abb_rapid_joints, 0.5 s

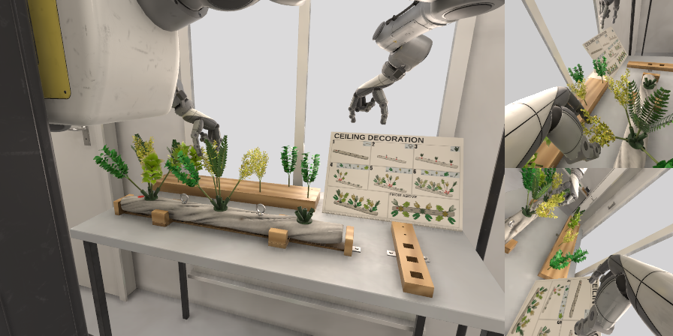R joints 69 69 -70 78 118 -50 -66, 743 -391 285, 25 -7 -97, 28 96 1, 51, tips 11 5 134, 16 96 135, 7 47 80, -11 43 71. L joints 35 44 -49 121 51 -67 42, 547 78 182, -24 -21 -95, -83 56 9, 26, tips 13 -19 134, 16 -75 135, 7 -47 73, -11 -44 65. Torso joints 891. Base. Camera -272 -426 397, 88 38 -27, 39 -92 0
T_ROB_R: MoveAbsJ [68.9,69.0,-70.3,78.3,118.2,-50.4,-66.2], vmax, fine, tool0;
T_ROB_R: g_MoveTo 50.6;
T_ROB_R: Set_thumb [11.1,5.0,134.1];
T_ROB_R: Set_index [16.4,96.3,135.5];
T_ROB_R: Set_middle [7.1,47.3,80.1];
T_ROB_R: Set_ring [-10.7,43.2,71.3];
T_ROB_L: MoveAbsJ [35.5,43.6,-48.5,120.9,50.8,-66.8,41.6], vmax, fine, tool0;
T_ROB_L: g_MoveTo 26.0;
T_ROB_L: Set_thumb [13.5,-19.2,133.7];
T_ROB_L: Set_index [16.1,-75.3,135.3];
T_ROB_L: Set_middle [6.8,-47.5,73.3];
T_ROB_L: Set_ring [-10.7,-44.3,65.1];
Set_torso [891.5];
Set_base [0.0,0.0,0.0];

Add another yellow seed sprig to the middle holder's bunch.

T_ROB_R: g_MoveTo 50.4;
T_ROB_R: Set_thumb [11.6,4.8,134.2];
T_ROB_R: Set_index [16.4,96.4,135.5];
T_ROB_R: Set_middle [7.1,47.3,80.2];
T_ROB_R: Set_ring [-10.7,43.2,70.5];
T_ROB_L: MoveAbsJ [35.4,43.5,-48.6,120.9,50.5,-66.8,41.6], vmax, fine, tool0;
T_ROB_L: g_MoveTo 10.9;
T_ROB_L: Set_thumb [12.4,-25.1,133.0];
T_ROB_L: Set_index [17.1,-70.2,134.3];
T_ROB_L: Set_middle [6.7,-47.6,73.6];
T_ROB_L: Set_ring [-10.7,-44.2,65.2];
Set_base [0.0,-0.1,0.0];
